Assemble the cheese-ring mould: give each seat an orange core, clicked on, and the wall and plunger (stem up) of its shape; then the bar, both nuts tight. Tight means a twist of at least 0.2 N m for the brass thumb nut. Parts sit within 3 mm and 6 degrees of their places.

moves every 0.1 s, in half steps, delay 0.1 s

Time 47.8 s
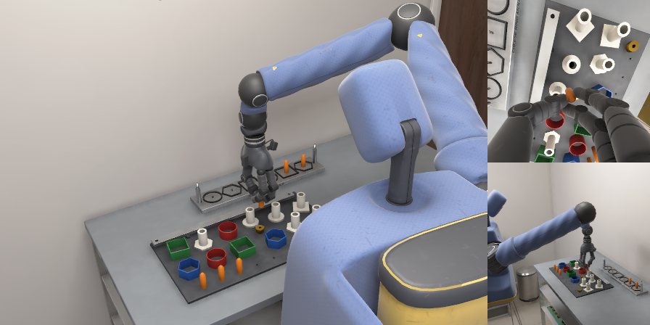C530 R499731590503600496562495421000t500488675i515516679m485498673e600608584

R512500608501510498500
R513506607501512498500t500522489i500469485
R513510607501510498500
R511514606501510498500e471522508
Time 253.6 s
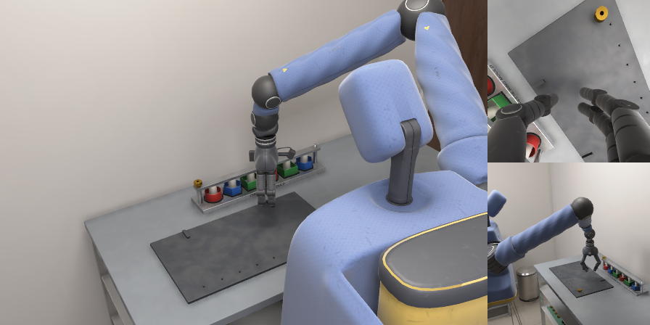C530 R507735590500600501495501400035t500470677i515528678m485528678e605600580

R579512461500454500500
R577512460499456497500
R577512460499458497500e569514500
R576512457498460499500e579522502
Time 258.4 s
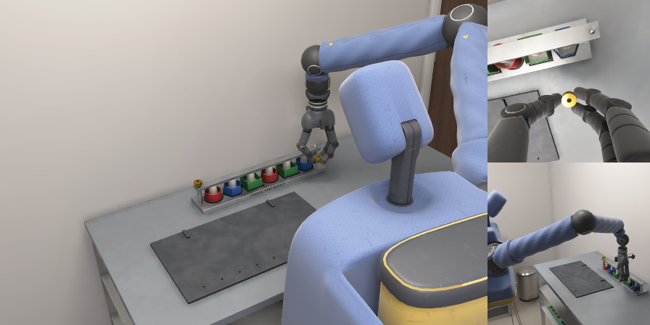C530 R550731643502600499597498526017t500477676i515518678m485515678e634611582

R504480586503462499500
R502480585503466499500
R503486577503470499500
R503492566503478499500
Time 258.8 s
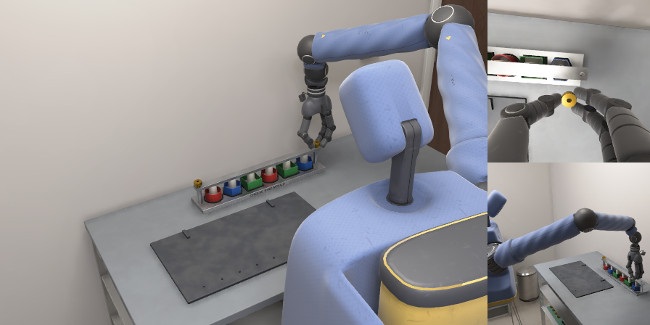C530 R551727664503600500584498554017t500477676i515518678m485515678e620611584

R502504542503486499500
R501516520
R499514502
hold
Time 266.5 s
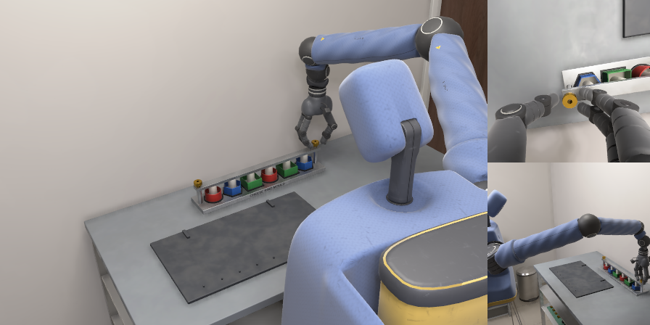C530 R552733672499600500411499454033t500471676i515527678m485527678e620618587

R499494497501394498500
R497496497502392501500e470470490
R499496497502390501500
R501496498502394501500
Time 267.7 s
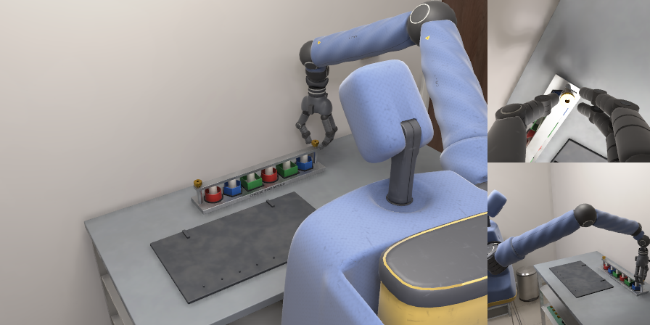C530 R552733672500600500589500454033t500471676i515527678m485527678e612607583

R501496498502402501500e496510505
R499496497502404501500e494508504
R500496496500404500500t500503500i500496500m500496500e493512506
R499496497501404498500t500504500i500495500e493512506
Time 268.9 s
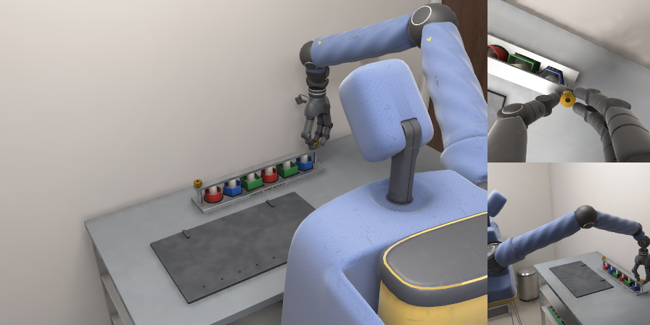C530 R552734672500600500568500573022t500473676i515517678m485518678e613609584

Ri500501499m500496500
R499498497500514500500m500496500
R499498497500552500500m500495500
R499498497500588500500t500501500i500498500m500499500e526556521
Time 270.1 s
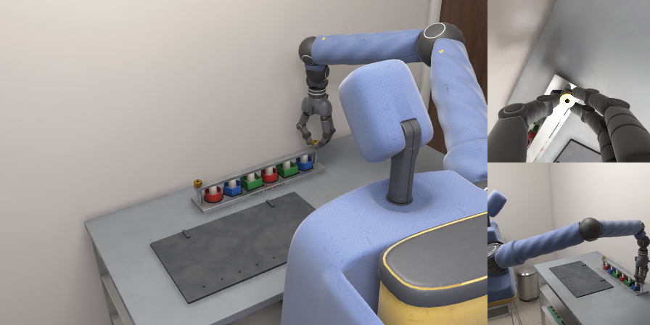C530 R552734672499600500577501436016t500475676i515515677m485512678e622623589

R503498499498602499500
R503498499498602499500e494528509
R504496500500602500500
R504496500501602498500
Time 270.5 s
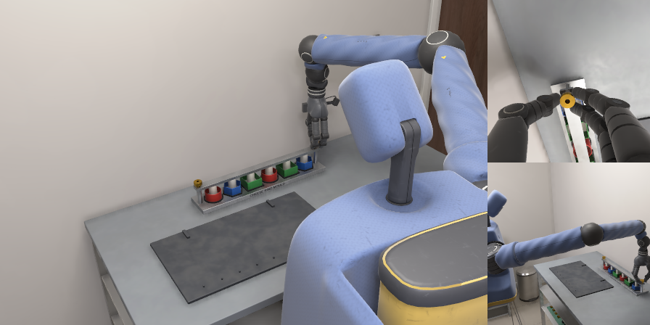C530 R551734672499600500503500400016t500475676i515515677m485513678e625630591

R507498499498602499500
R505498498498600499500
R505498498498600499500e498524506
R505498498499600497500
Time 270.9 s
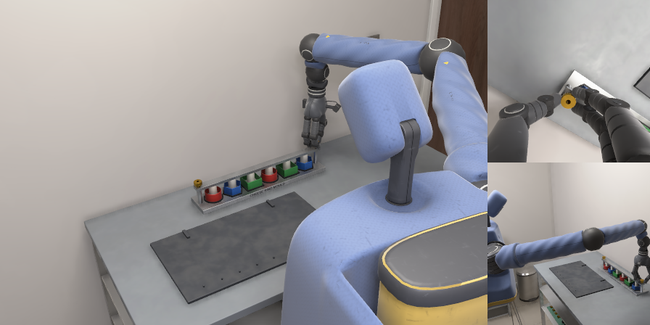C530 R551734672499600500434499425016t500477676i515515677m485515678e626636592

R505498498499598497500e492514503
R506498496500598500500e497508503
R506498496500596500500e497508503
R506498496499596497500e490508503
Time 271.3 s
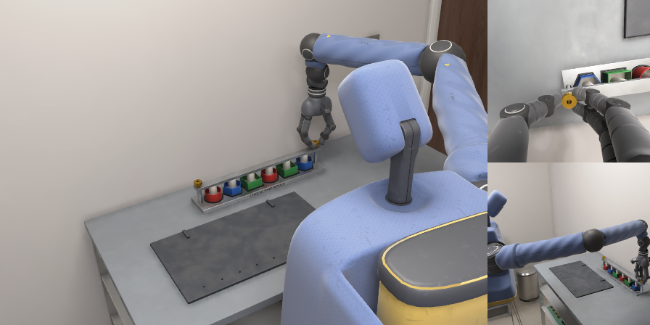C530 R551733672499600500401499488016t500478676i515516678m485517679e626637592

R504498495499598497500t500505498i500493498e490508503
R504498495498598499500e490504503
R504498495498596499500m500488496e490506503
R504498495498596499500e492510503
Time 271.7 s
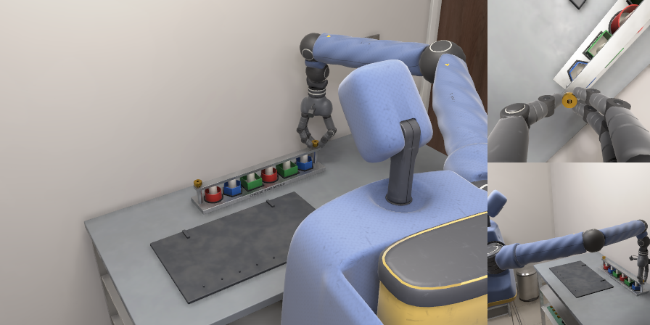C530 R551733672499600500417499556016t500478675i515517678m485517679e626637593

R504498495500598500500i500492497m500486495e491508505
R504498495500596500500e495504502
R504498495498596499500e490506503
R504498495498596499500e490506503
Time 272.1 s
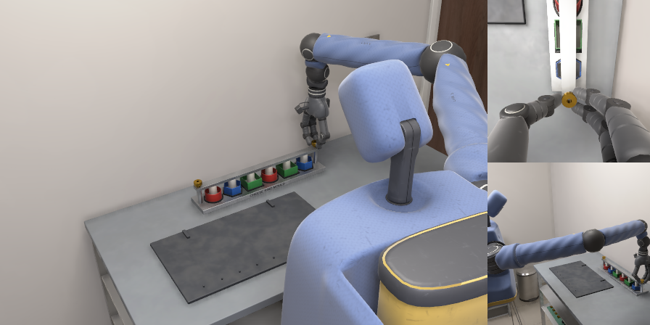C530 R551733672499600500475500597016t500478676i515517678m485515679e626637592

R504498495498598499500m500488495e490508504
R504498495498570499500t500503499i500496499m500495498e490504503
Rt500501500i500501500m500501500
R504496495501502498500t500499500i500502500m500503500e489494500
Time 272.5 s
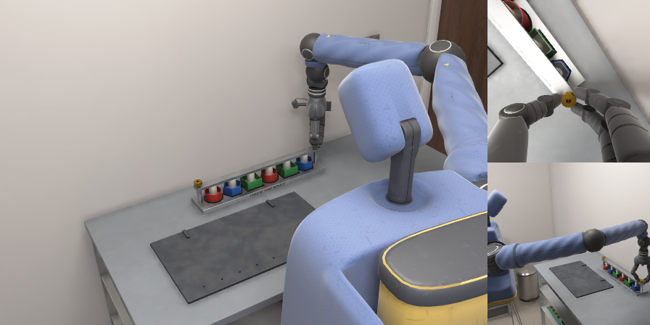C530 R551734673499600500523501597017t500476676i515516678m485515678e626637593

R504494495t500498500i500503500m500504500
R500494496500472500500t500496500i500503500m500505500
R499496497500432500500t500494500i500507499m500511500
R496496499502406501500t500496500i500507499m500509500e486486498
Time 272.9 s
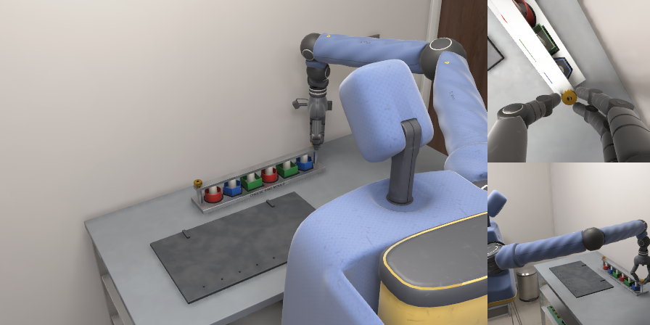C530 R552733672500600500500500600027t500472676i515523678m485521678e626634592

R497494497502398501500t500499501
R497496497500398500500i500502501e485480494
R499496497501398498500
R499496497503398499500i500499500
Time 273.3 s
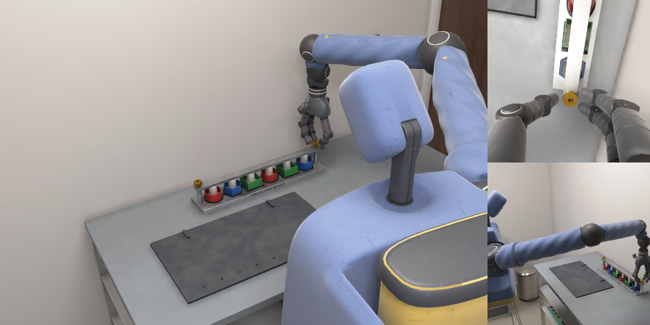C530 R552733672500600500431500573034t500471677i515528678m485527678e623628591

R501496498502398501500e487478495
R501496498500400500500
R497496497500400500500
R497496497502398501500e481478494
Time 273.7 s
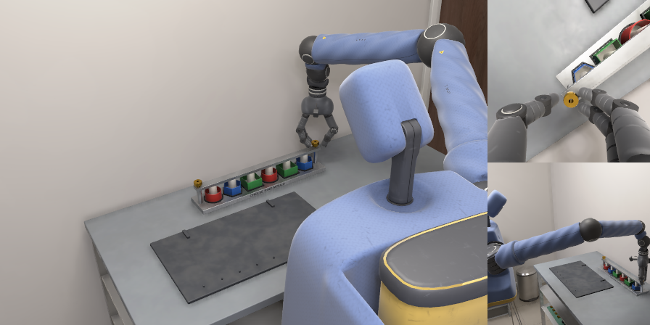C530 R552733672500600500400500506033t500471677i515527678m485527678e621623589

R500496496502398501500
R499494497502396501500
R499496497501394498500e473474491
R499496497501394498500
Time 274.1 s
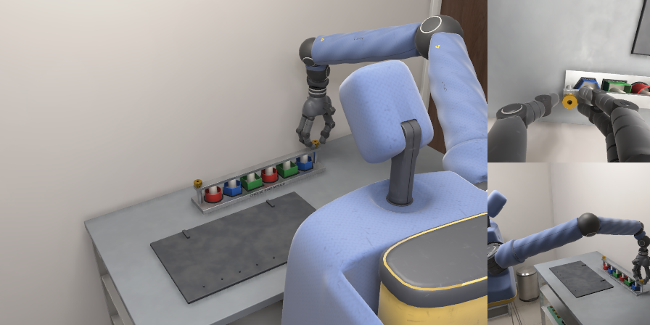C530 R552733672500600500425499434033t500471677i515527678m485527678e618616587

R499496497502394501500
R499496497502392501500e472472489
R499496497502392501500
R497496497502396501500e480490496
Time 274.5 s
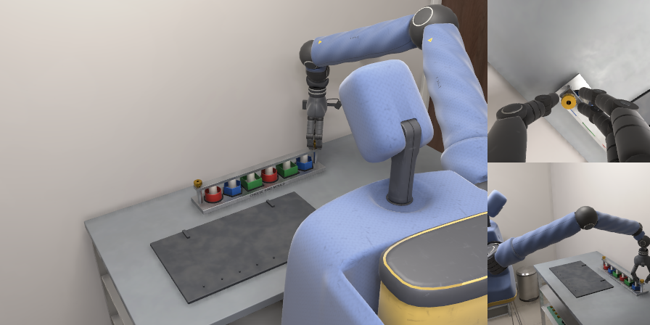C530 R552733672500600500495500400033t500471677i515527678m485527678e613608583

R499496497502402501500e492506503
R501498498502404501500e496510505
R501496498503404499500e495510507
R499496497503404499500e495512507
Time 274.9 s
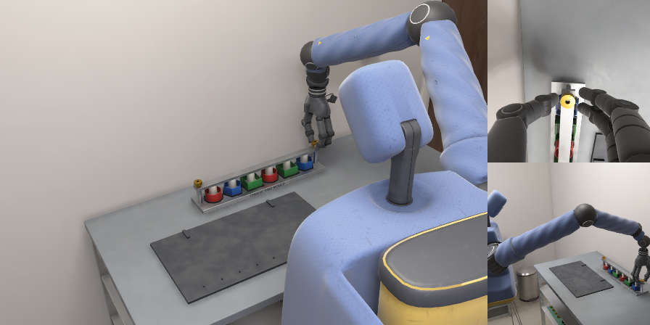C530 R552733672500600500563500422033t500471677i515527678m485527678e612607583

R498496495500402500500e493512506
R500498496500404500500e493512506
R499496497502404501500e493510506
R499496497502402501500e493510506
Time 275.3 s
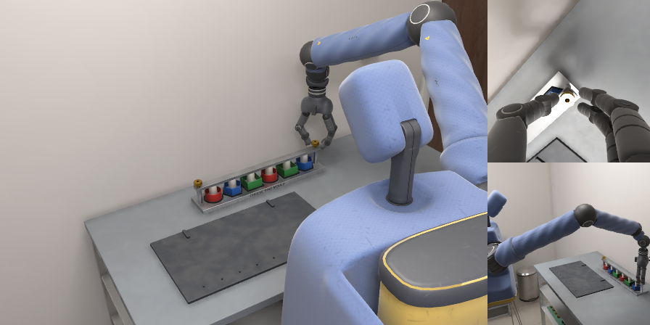C530 R552733672499600500599500484033t500471677i515527678m485527678e613607583

R501496498500404500500e493510506
R499496497501404498500t500504500i500497501m500496500e491510505
R499496497503404499500t500506500i500496501m500494500e493510506
R499496497502402501500t500506500i500495500e496510505
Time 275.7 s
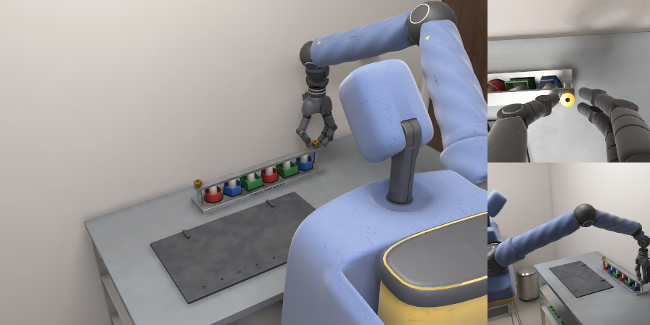C530 R552733672500600500585500553028t500474677i515525679m485525678e612607583

R501496498500428500500t500502500i500494500m500494500e497514507
R502502496500466500500t500500499i500494500m500494500
Ri500494500m500494500e500522511
R499500497i500494500m500494500
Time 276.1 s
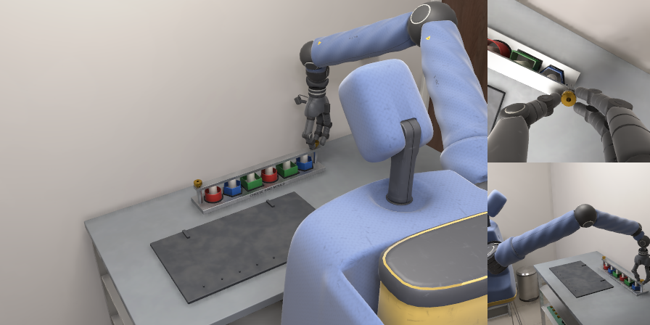C530 R552734672500600500563500578021t500475677i515519679m485518678e614608584

Ri500499500m500494500
Ri500500499m500494500
Rm500494500
R499498497500528500500i500496499m500498499e507534516
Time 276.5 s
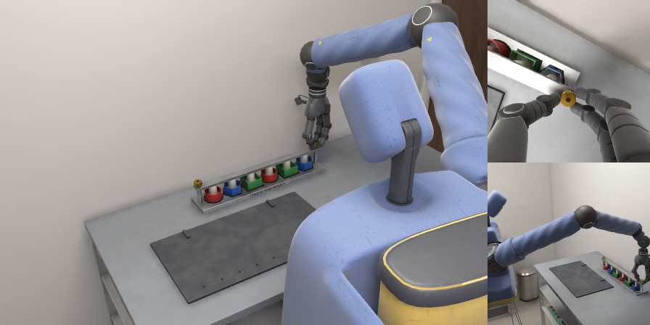C530 R552734672500600500563500578019t500474677i515519679m485513679e614609584

R499496497500570500500t500505499i500493498m500496498
R501498498500596500500t500508497i500491497m500494496
R499498497498604499500t500511496m500492496
R499496497498606499500i500494498
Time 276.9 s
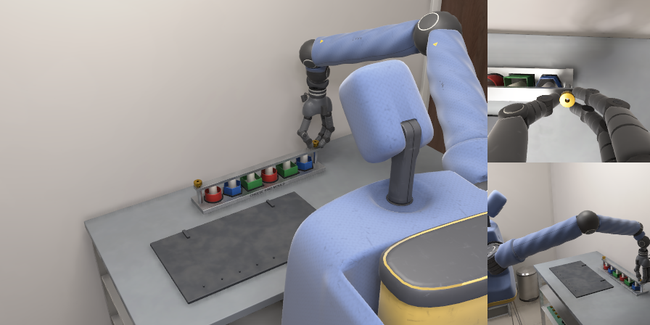C530 R552734672500600500596500527016t500475676i515515678m485512678e619617587

R499496497500606500500t500510497
R501496498500600500500
R503496499500590500500e500526511
R502496501500586500500
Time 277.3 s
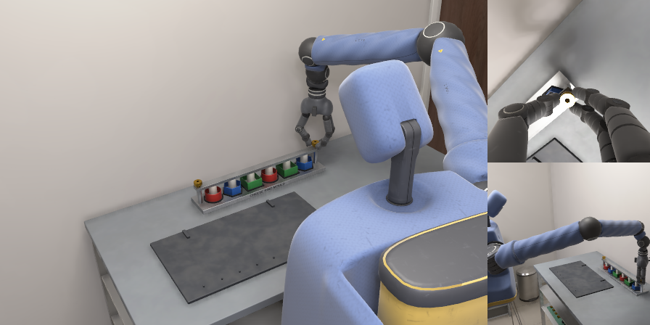C530 R552734672499600500589500455016t500475676i515515678m485512678e622623589

R502496501500592500500
R504496502498598499500
R504496500498600499500
R504496500500600500500e498528510
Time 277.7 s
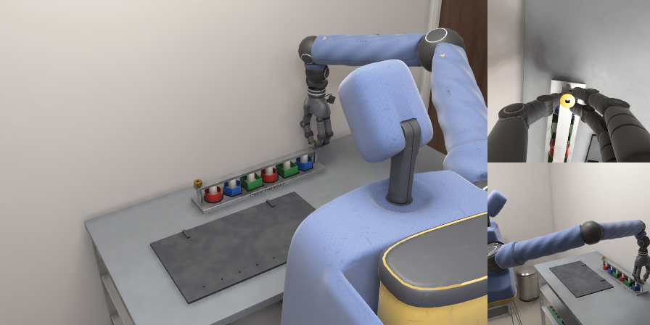C530 R551734672499600500539500408016t500475676i515515678m485513678e624629591

R504496500500600500500
R507496499501600498500
R507496499499600497500
R505496498498600499500
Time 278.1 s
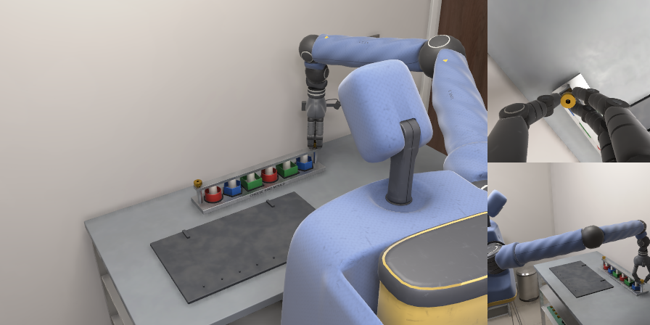C530 R551734672500600500466500406016t500476676i515515678m485514679e625634592

R505496498500600500500e500526506
R506496496500598500500
R506496496498596499500e492512503
R506496496498594499500e488504504
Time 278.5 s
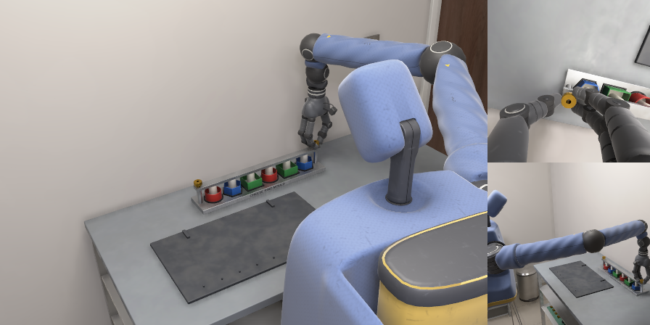C530 R551734672499600500417499445016t500477676i515516678m485515679e626637593

R506496496499594497500e491502501
R507496494499596497500e490506503
R504496495498596499500e490506503
R504496495500596500500t500505498m500487496e495506502
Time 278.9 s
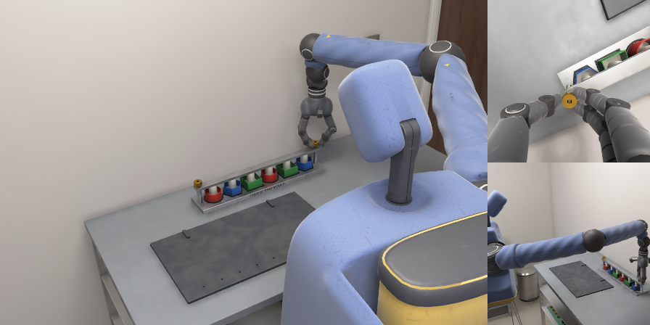C530 R551734673500600500401500512016t500478676i515517678m485517679e626637593

R504496495500596500500m500486495e492504503
R504496495498594499500e490506503
R504496495498594499500e490510504
R504498495498596499500e490510504
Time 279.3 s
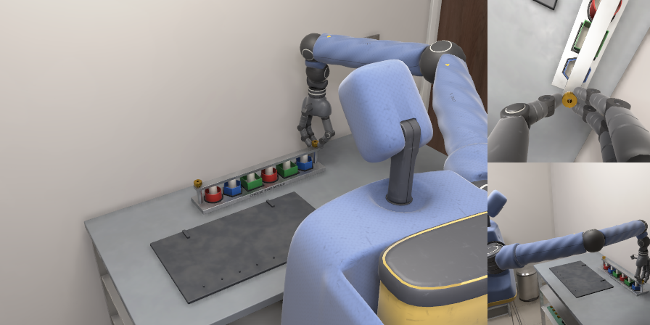C530 R551734672499600500432500574016t500478676i515517678m485516679e626637593

R504496495500596500500m500485494e492504503
R504496495500596500500e492504503
R504496495498596499500t500506498m500487495e490506503
R502496494498578499500t500504499i500495499m500492497e488502502
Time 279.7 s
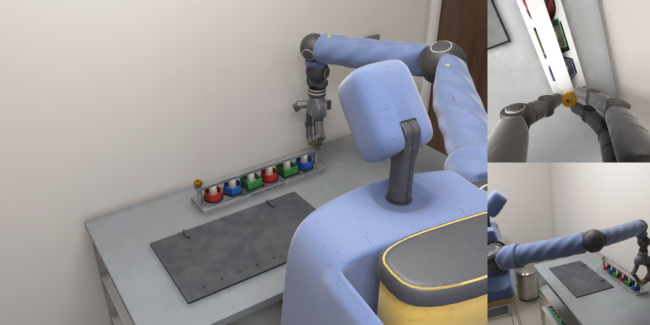C530 R552734672499600500506500600016t500477676i515517678m485514679e626637593

R502496496500540500500t500501500i500499500m500499500
R502496496501508498500t500499500i500502500m500502500e490492498
R504494495t500498500i500503500m500503500
R501492496500482500500t500497500i500504500m500504500
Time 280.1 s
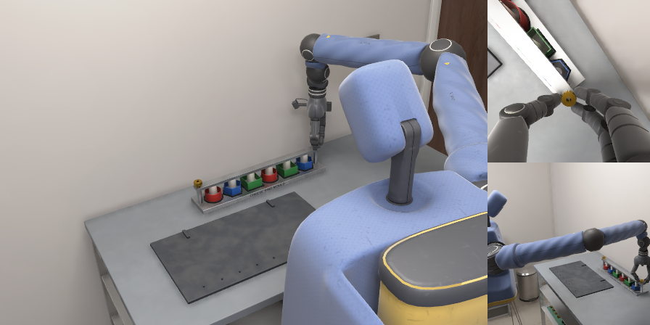C530 R552733672500600500523500597020t500475676i515520679m485516679e626635592

R499494497500444500500t500494500i500508499m500509500
R497496497500412500500i500508499m500511500
R497496497500400500500t500498500i500505499e484484498
R499496497502398501500t500501500m500505499
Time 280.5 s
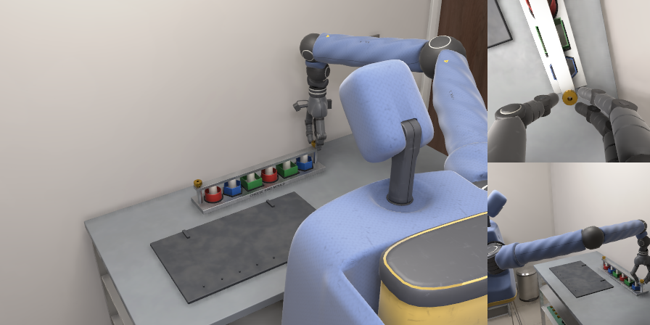C530 R552733672500600499468500595034t500470676i515528678m485526679e625632591

R499494497502398501500m500501499e484478496
R499496497502400501500i500499500
R498496499502400501500
R499496497501398498500e480482496
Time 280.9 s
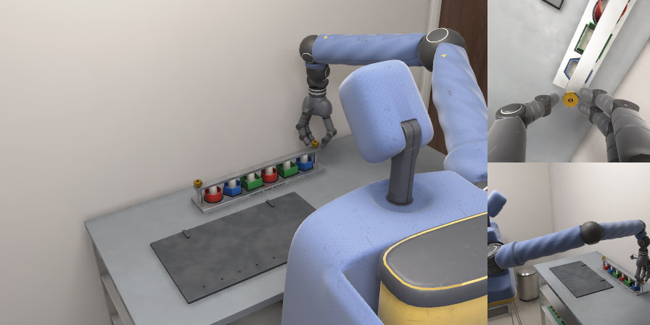C530 R552733672499600500412499547033t500472676i515527678m485527678e623626590

R499496497501398498500e477474493
R497494497502398501500
R499496497502398501500
R501496498502396501500e477474493
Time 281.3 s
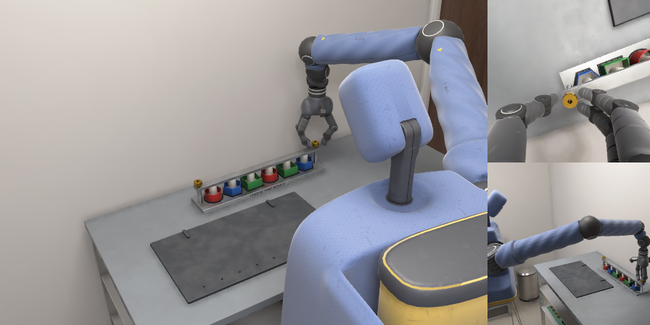C530 R552733672499600500404499473033t500472676i515527678m485527678e621620588

R499496497500396500500
R497496497501394498500
R497496497503394499500
R499496497502392501500e472472489
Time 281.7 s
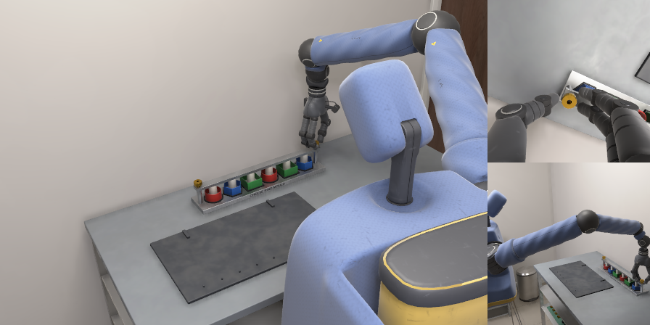C530 R552733672500600500443500418033t500472676i515527678m485527678e617614586

R500496496502392501500
R500496496502396501500e478486495
R499496497502400501500e490502503
R501496498502402501500e493508506
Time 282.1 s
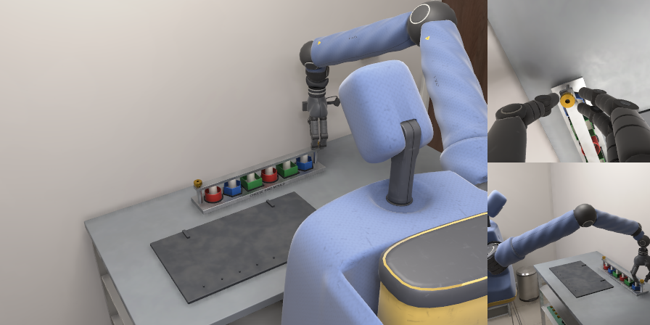C530 R552733672500600500527500404033t500472676i515527678m485527678e612607583

R501496498502404501500e493510506
R499496497503404499500e493512506
R497496497503404499500e495512507
R499496497500404500500e493510506
